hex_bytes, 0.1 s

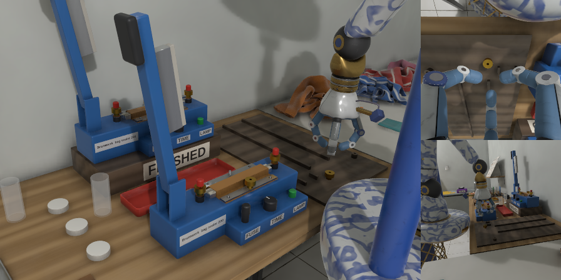R 297 440 883, -1 100 -1, -98 -1 -18, 30, tips 0 -23 133, 20 12 133, -20 12 133. Base. Camera 528, 1 43 90, 100 -3 0

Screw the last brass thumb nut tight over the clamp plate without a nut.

7FD7F387E805801810C92800800800800800800800800800800800800
